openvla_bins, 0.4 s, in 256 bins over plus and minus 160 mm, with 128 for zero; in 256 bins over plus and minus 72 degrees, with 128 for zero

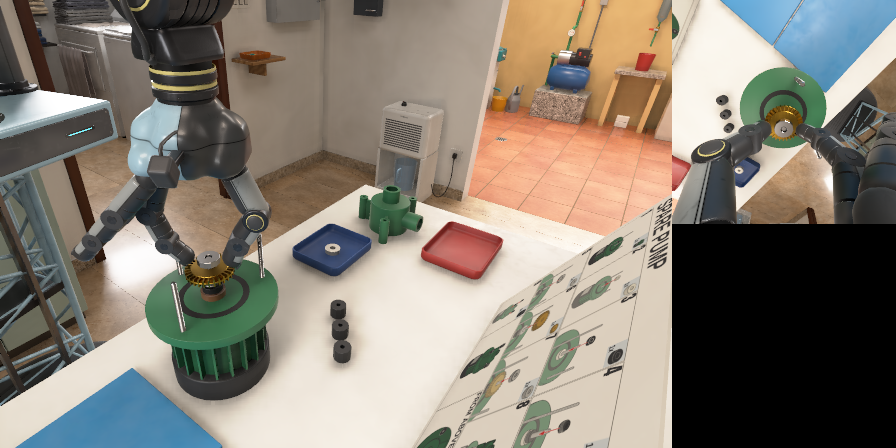R -151 29 489, -5 86 51, -100 -5 -1, 33, tips 0 -30 176, 30 124 158, 0 27 178, -30 122 159. Base. Camera 467, 3 -86 -51

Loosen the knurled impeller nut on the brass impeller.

128 128 128 128 128 128 46 128 132 128 128 128 128 128 126 128 128 127 129 128 128 128
